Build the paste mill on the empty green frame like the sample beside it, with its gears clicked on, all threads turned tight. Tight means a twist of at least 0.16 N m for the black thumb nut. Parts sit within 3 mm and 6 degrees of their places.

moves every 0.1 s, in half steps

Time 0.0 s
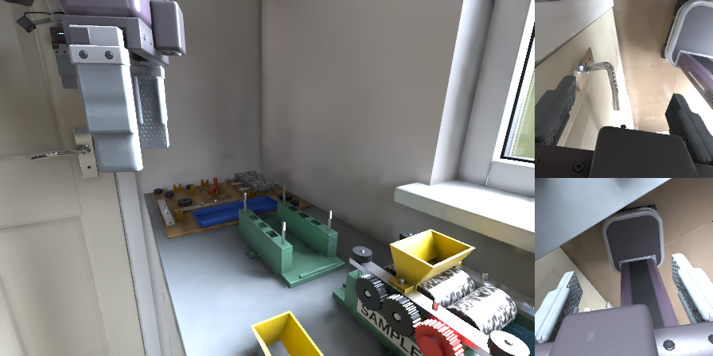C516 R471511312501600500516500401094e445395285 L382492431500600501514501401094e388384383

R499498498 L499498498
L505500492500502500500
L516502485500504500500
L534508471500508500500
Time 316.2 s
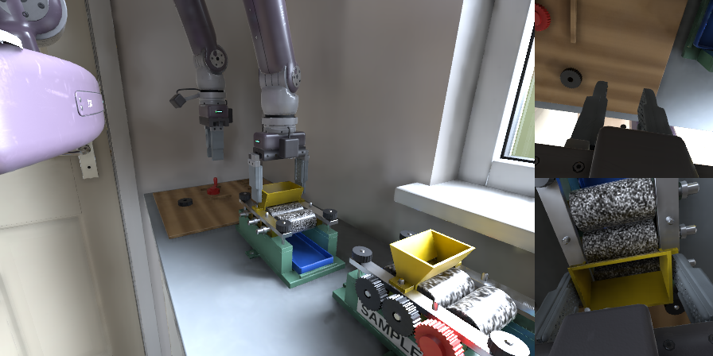C516 R507547382501600500412501453094e486432348 L468535419500600500545500411034e442416399

hold
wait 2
R501490497
R501478497
R500458493501496502500
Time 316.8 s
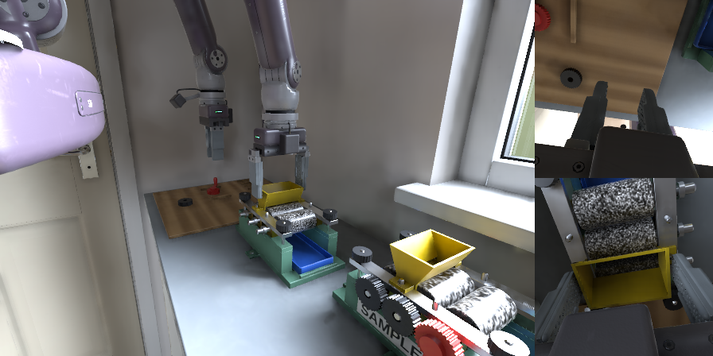C516 R507544382501600500412501453094e486431347 L468535419500600500545500411034e442416399

R502434484501490502500
R504434469500482500500
R506458455500472500500
R509480448500464500500
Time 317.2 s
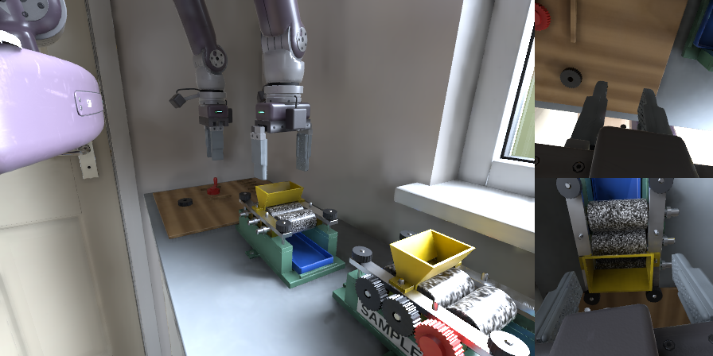C516 R508533375501600501421501439094e485420341 L467535419500600500545500411034e442416399

R511494447500462500500
R512500445498464501500
R509500444498464501500
R510500446500462500500
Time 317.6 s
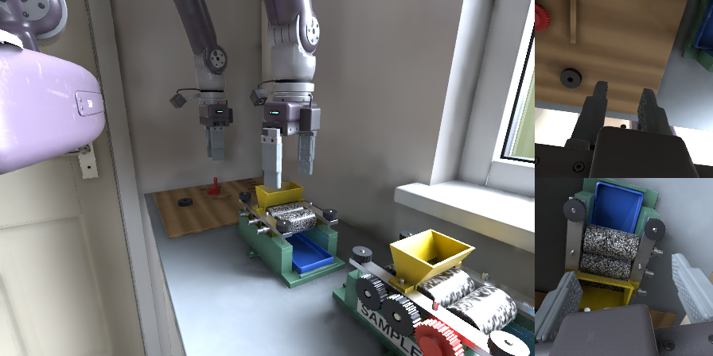C516 R511533363500600501442501419094e488416335 L468535419500600500545500411034e442416399

R510502446500464500500
R509502444500464500500
R510502446499462498500
R511500447499462498500
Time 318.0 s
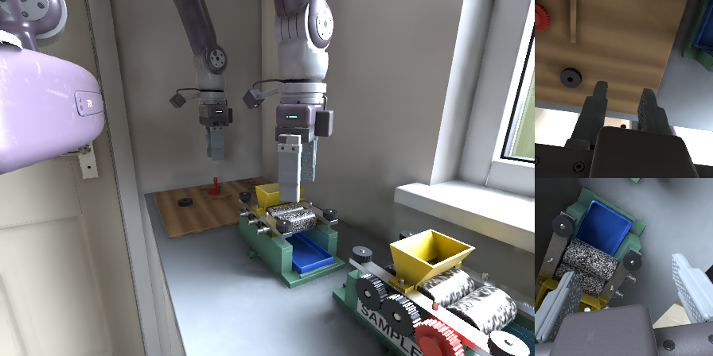C516 R514534352501600501467501405094e491414329 L468535419500600500545500411034e442416399

R508502447498464501500
R509502444500464500500
R510500446500464500500
R508500447500464500500
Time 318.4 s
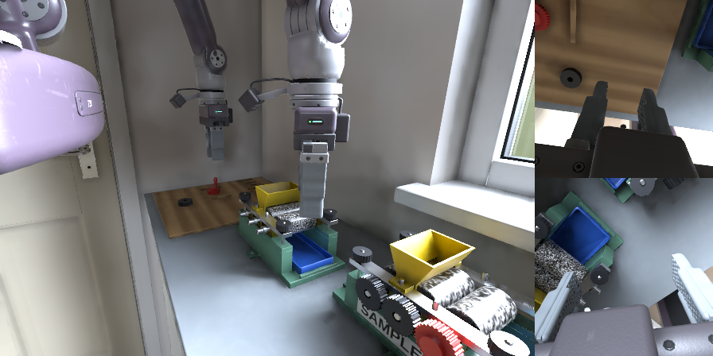C516 R516534340500600501495501400094e495412323 L468535419500600500545500411034e442416399

R510502446500462500500
R510502446500462500500
R508502447499464498500
R508502447499464498500
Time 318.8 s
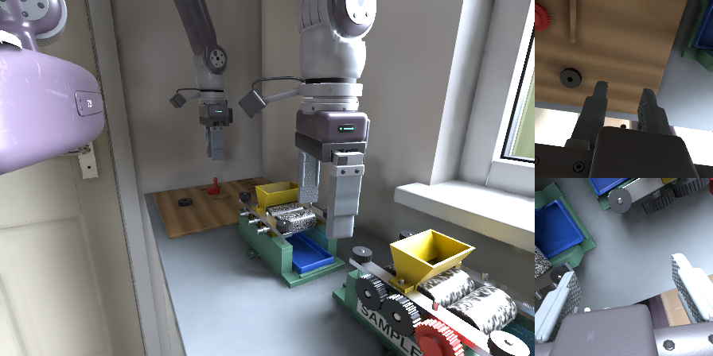C516 R519535328501600501523501403094e498412316 L468535419500600500545500411034e442416399

R511500447500462500500
R509500451498466501500
R505502461498472501500
R502500475499482498500
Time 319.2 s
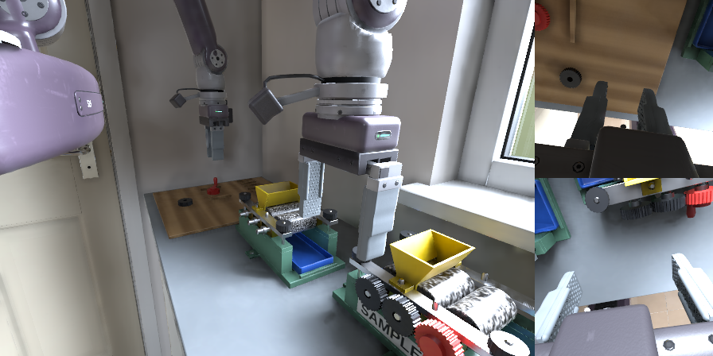C516 R521535319500600501545501411094e501412310 L468535419500600500545500411034e442416399

R501498487
hold
R497498499500500500500
hold
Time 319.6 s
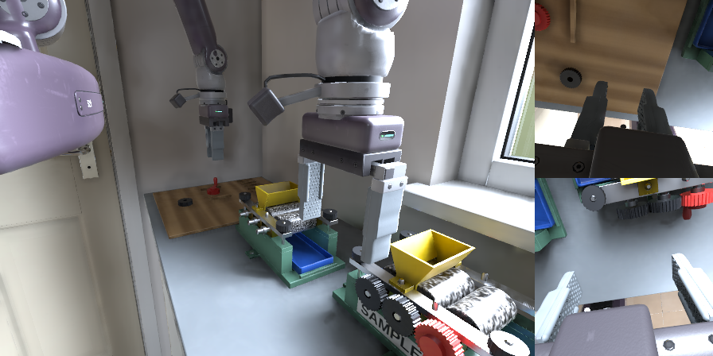C516 R521535318500600501547501412094e501411309 L468535419500600500545500411034e442416399

R499500498
hold
B496502500
B486508500
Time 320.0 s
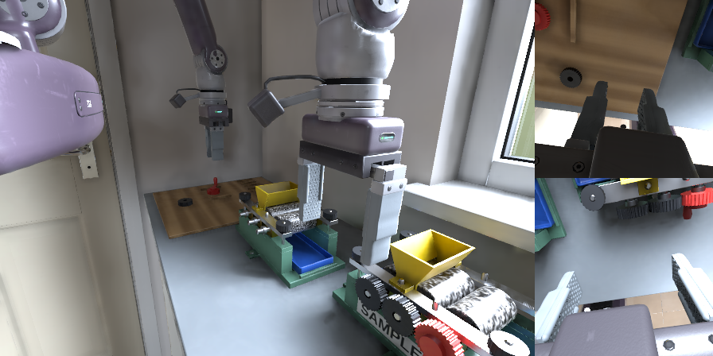C516 R520536318500600501547501412094e501412309 L467535419499600500545500411034e441416399

B473515500
B462520500
B456523500
R491494501 B457523500
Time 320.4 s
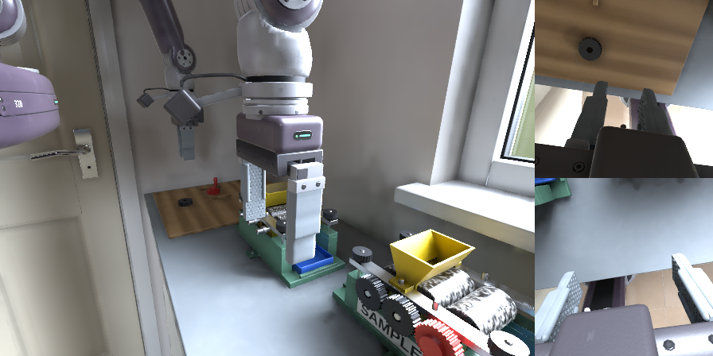C516 R503535318500600501547501412094e483411309 L449534419500600500545500411034e424415399

B465519500
B477512500
hold
hold
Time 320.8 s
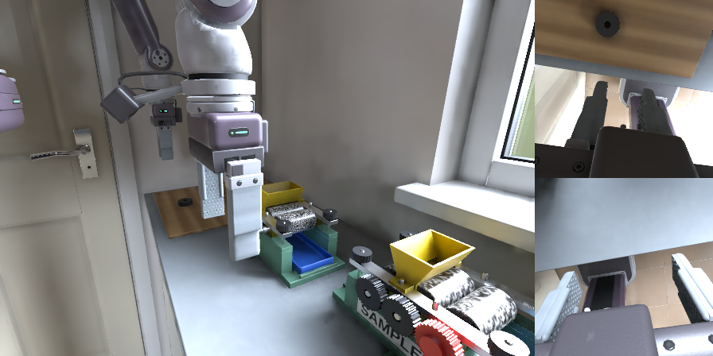C516 R490535318501600501547500412094e471412309 L437534419500600500545500411034e412416399

hold
hold
hold
hold
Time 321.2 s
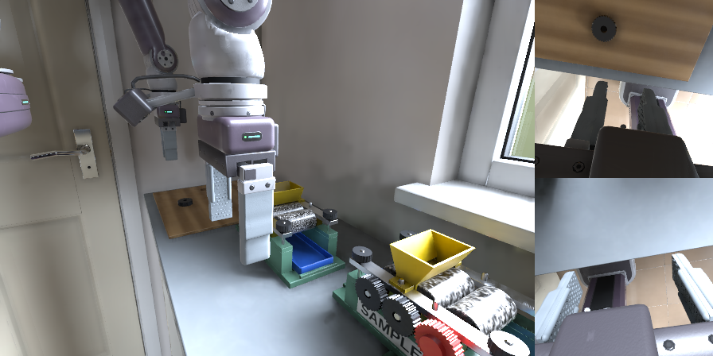C516 R491535318500600501547501412094e472411309 L438535419500600500545500411034e412416399

hold
hold
hold
hold
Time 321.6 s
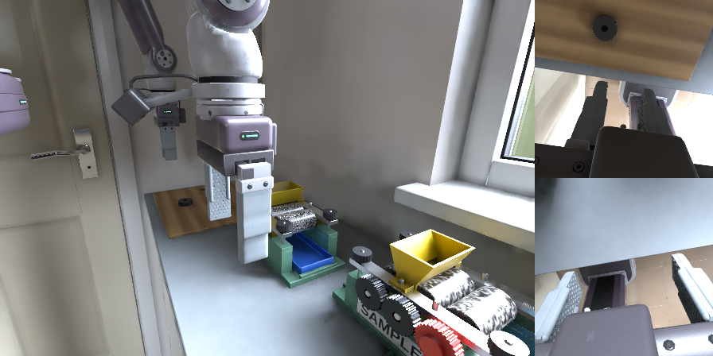C516 R491535318500600501547501412094e472412309 L438535419500600500545500411034e412416399

L501502504501510502519
L502508513502520506500
L506514520502526511500
L510516522503532512500
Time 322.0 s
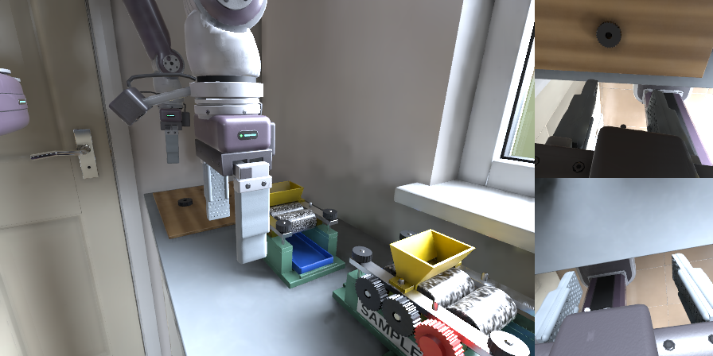C516 R491535318500600501547501412094e472411309 L439537422495600501533503406053e415419401

L510516522503534512500
L509516525503534512500
L509516525505534511500
L508516523506534513500
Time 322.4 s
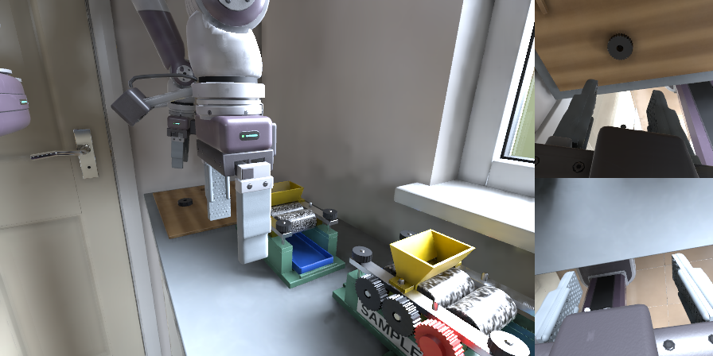C516 R491535318500600501547501412094e472411309 L442541428485599507503507400053e420424403

L509514525506534513500
L510514527506534513500
L509516525506534513500
L509516525506534513500
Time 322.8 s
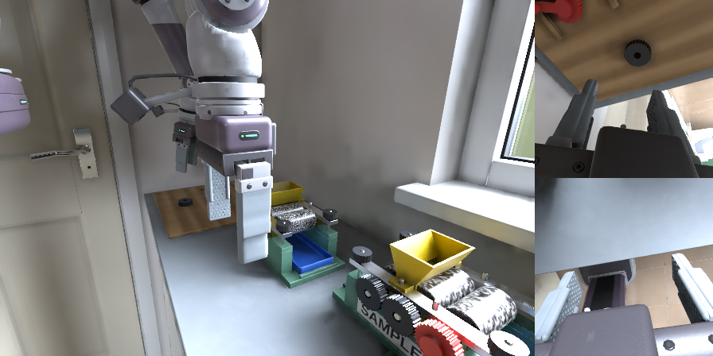C516 R491535318500600501547501412094e472411309 L444545434478596515477510403053e425430404

L512514526507534514500
L510514527507532514500
L510516527509532513500
L510516527509534513500
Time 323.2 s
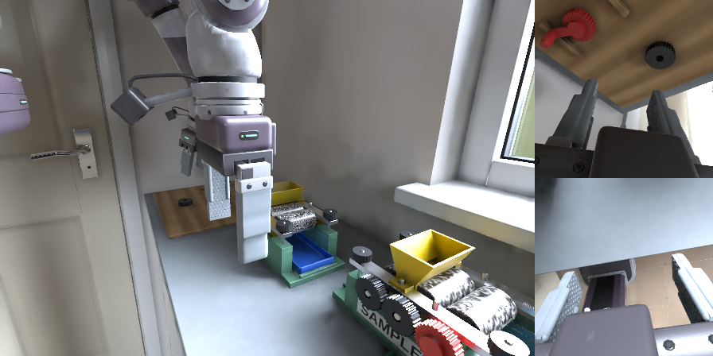C516 R491535318500600501547501412094e472411309 L447549440472592527452511413053e430437404

L510514527510534515500
L512514526510532515500
L512514526510532515500
L513514527510532515500
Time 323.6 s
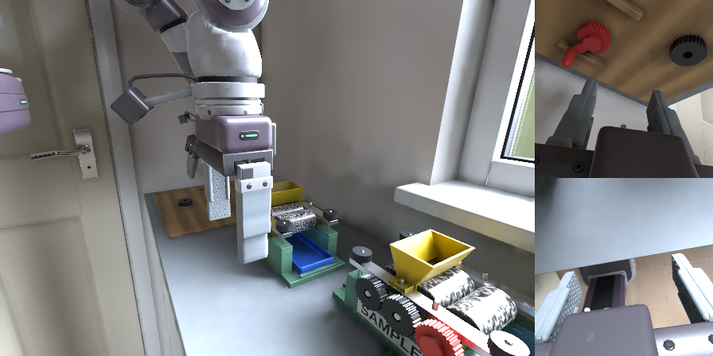C516 R491535318500600501547501412094e472411309 L450552446470586540431509428053e433444404

L513514527512532514500
L513514527512532514500
L510514527512532514500
L513514527512532514500
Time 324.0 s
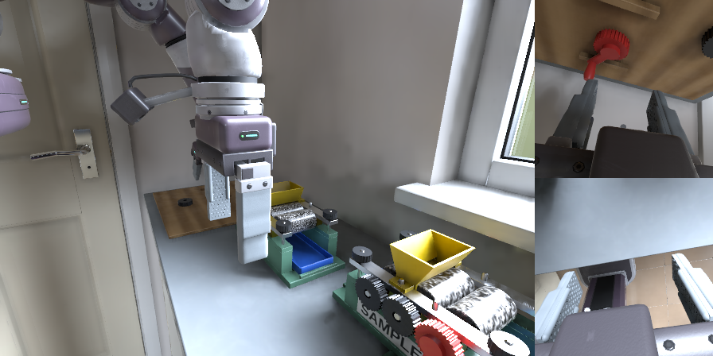C516 R491535318500600501547501412094e472411309 L453555452471580552417506445053e436451403

L513514527514532515500
L512514526514530515500
L509516518511522510500
L507516510506514506500
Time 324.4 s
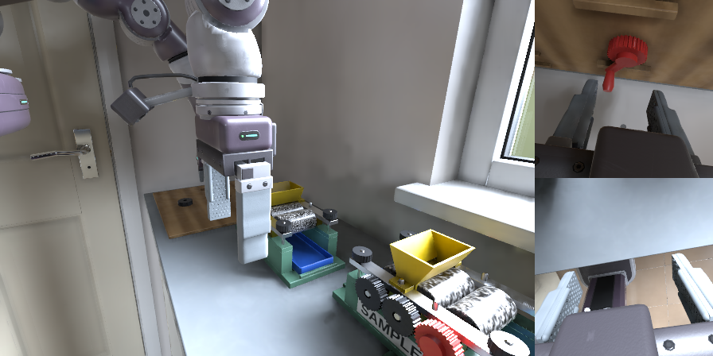C516 R491535318500600501547501412094e472411309 L456559458476572566406500465053e437459402

L501510504
hold
hold
hold
L499506498
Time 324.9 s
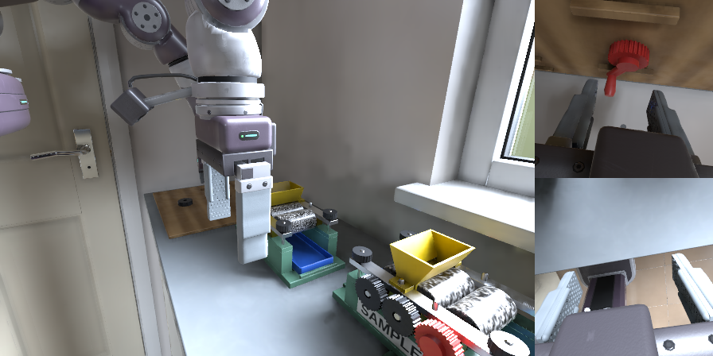C516 R491535318500600501547501412094e472411309 L456560458476571566406500466053e437461402

L499516498502498499500
L499526498
L500532500
L499528498
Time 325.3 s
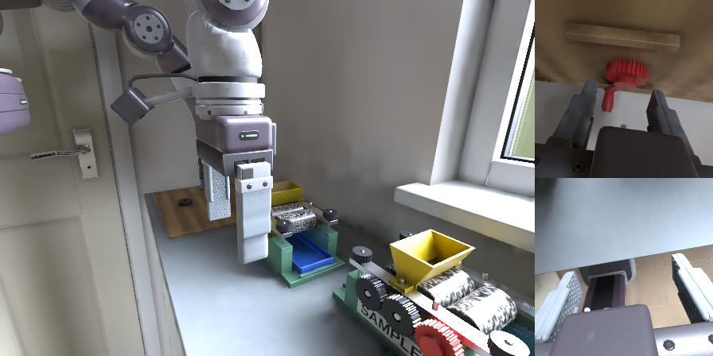C516 R491535318500600501547501412094e472411309 L456566458476571567406500465053e438467402

L499520498
hold
L497502499500500500500
L497498499
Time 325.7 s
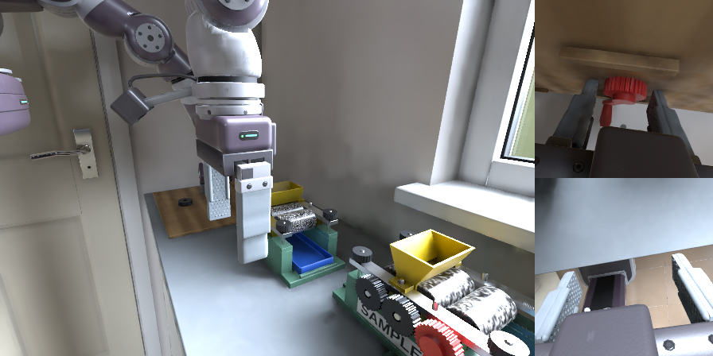C516 R491535318500600501547501412094e472411309 L456569458476571567406500465053e438470402

hold
L499498498500500500460
L499498498500500500460
L497498499500500500462
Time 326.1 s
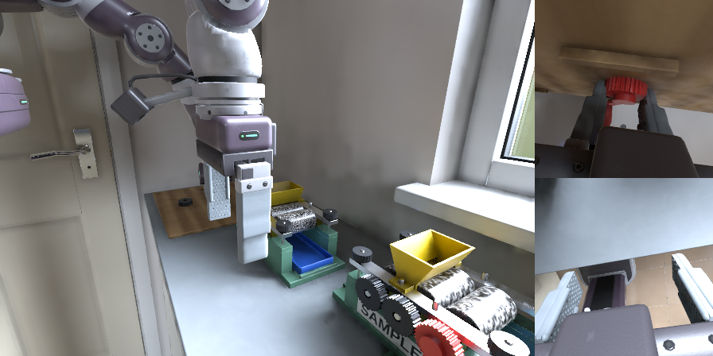C516 R491535318500600501547501412094e472411309 L456569458476571566406500465034e438470402

hold
hold
hold
L499484498
L499472496499498498500
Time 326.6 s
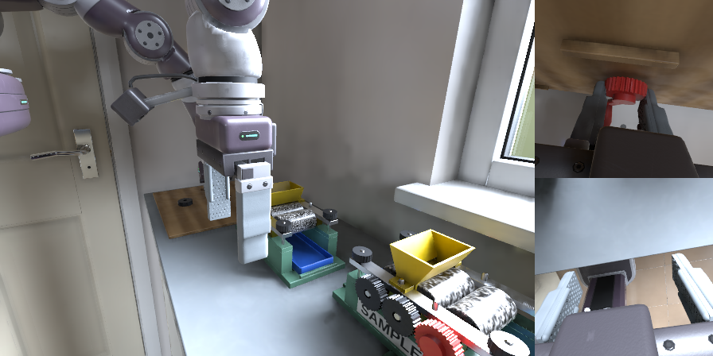C516 R491535318500600501547501412094e472411309 L457567458476571566406500465034e438468402

L502472482495494492500
L506480465487490484500
L510488453482486480500
L511496447480484477500
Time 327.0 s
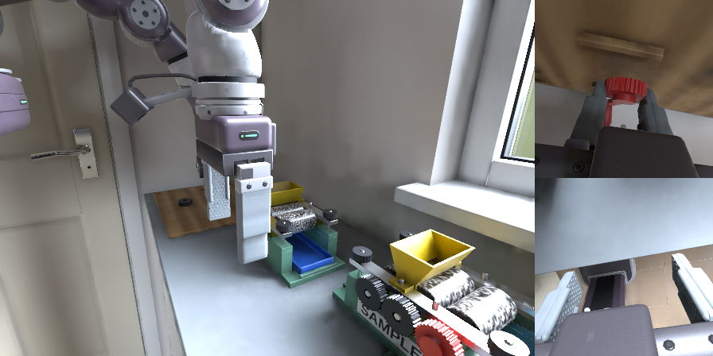C516 R491535318500600501547501412094e472411309 L458563450480579557410508458034e438460401

L512498445479482475500
L510500443477480477500
L510500443477480477500
L510498443479480475500
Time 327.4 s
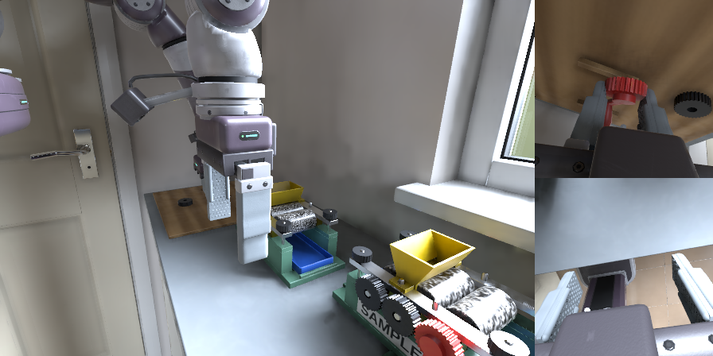C516 R491535318500600501547501412094e472411309 L461564438488590542419516444034e437452399

L509498441480480477500
L509498441479480478500
L509498441479478478500
L511498440480478477500
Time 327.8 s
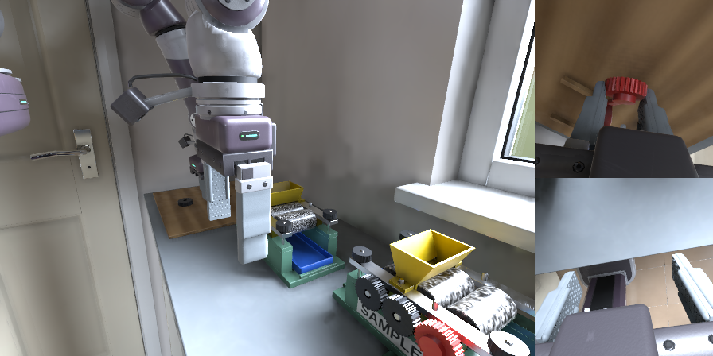C516 R491535318500600501547501412094e472411309 L464563426499596527432519429034e436447397

L511498440480478477500
L509498441480478480500
L509496441480478480500
L511496440480478480500
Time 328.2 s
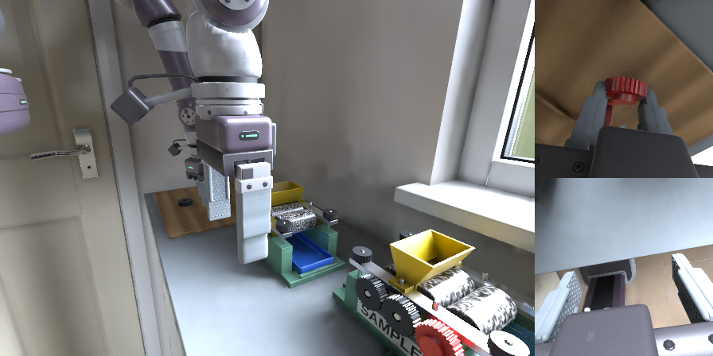C516 R491535318500600501547501412094e472411309 L466563414509598516446518418034e435443395

L511496440480476480500
L510496439481476479500
L511496440481476479500
L511496440480476480500
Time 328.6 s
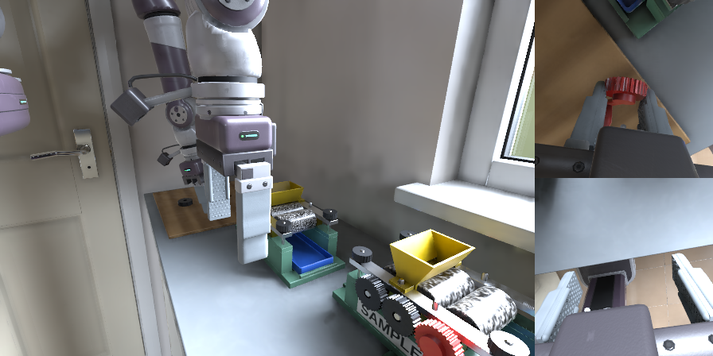C516 R491535318500600501547501412094e472411309 L470562400524597504466512407034e437440392

L510496439481474482500
L511494440482474480500
L514494441482474480500
L514494441481474482500
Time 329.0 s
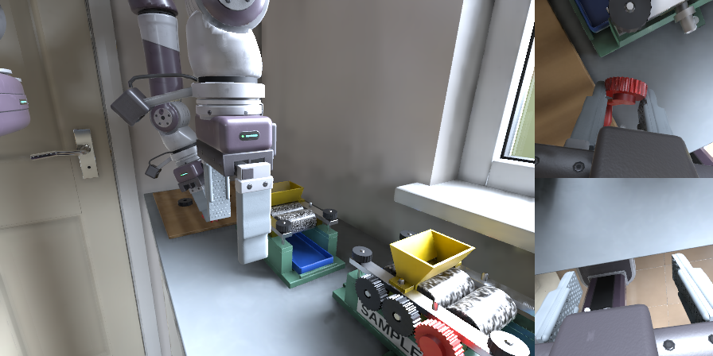C516 R491535318500600501547501412094e472411309 L473561387537593497487502401034e440439387

L517494441481474482500
L516494444482474480500
L517494446484474479500
L520494446485474481500
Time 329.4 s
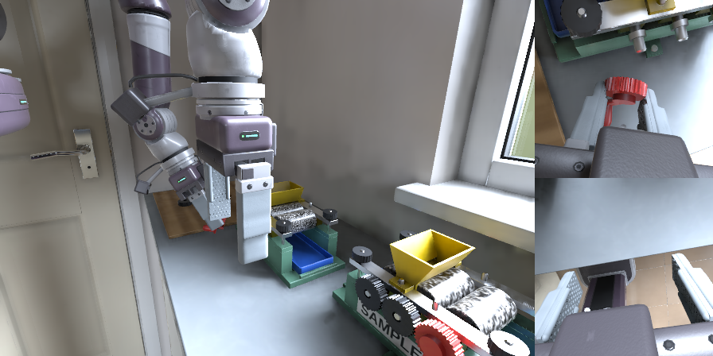C516 R491535318500600501547501412094e472411309 L477560375551586495506490401034e441441379

L518494447484474482500
L519492449485474481500
L520492451487472480500
L521492452488472482500
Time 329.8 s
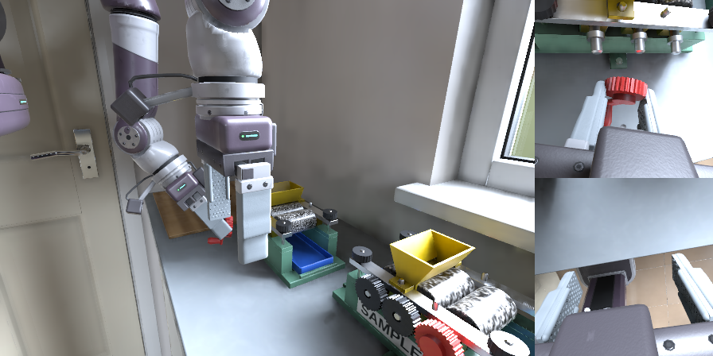C516 R491535318500600501547501412094e472411309 L482559364563577498525478406034e442445367

L521492455488474482500
L522492457488474482500
L524494463489472483500
L527494468492474484500
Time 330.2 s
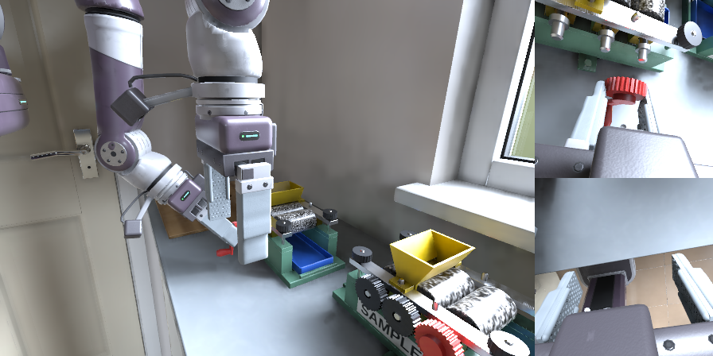C516 R491535318500600501547501412094e472411309 L488558355572569506540465415034e441449354

L525494484495482489500
L521496499498492494500
L513498506
hold
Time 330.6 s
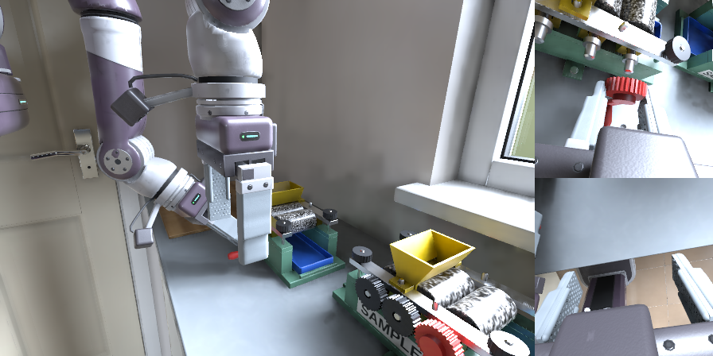C516 R492535318500600501547501412094e472411309 L492557354575566509543462418034e441451350

hold
hold
hold
hold
L497498502
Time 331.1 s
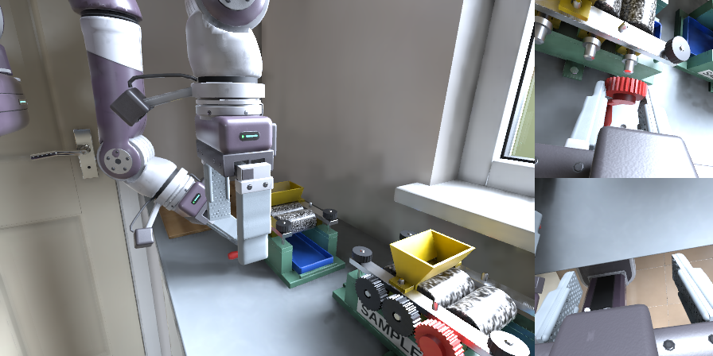C516 R491535318500600501547501412094e472411309 L492557354575566509543463418034e441451351

hold
hold
hold
L504498502499498498500
L509498503
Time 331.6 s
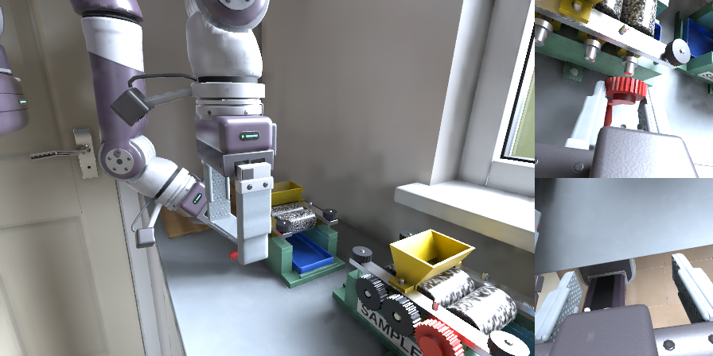C516 R491535318500600501547501412094e472411309 L493557354575565510544462418034e441451351

L512500507501500497500
L510500508
L513498508
L517496511
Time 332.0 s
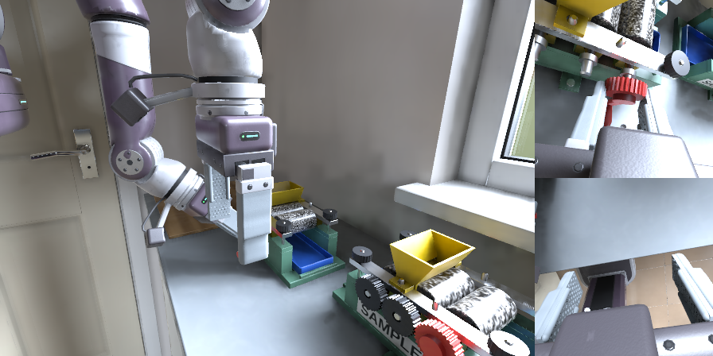C516 R491535318500600501547501412094e472411309 L495558356576565510543462418034e442452352

L520498513
L520498513
L520496513
L527496516
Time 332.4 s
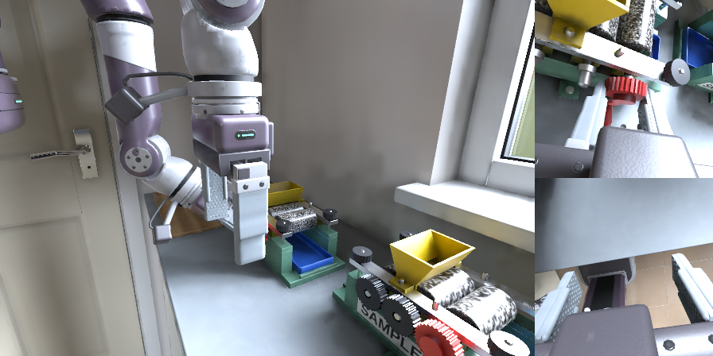C516 R491535317501600501547501412094e472412309 L497557357575566509543462418034e443452355

L530498516
hold
hold
L509498506
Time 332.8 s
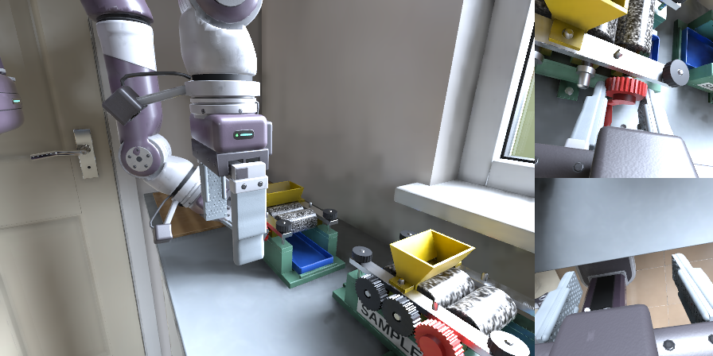C516 R491535317501600501547501412094e472412309 L498557357575566509542462418034e443452355

L494498499
L492498498
hold
L493496500
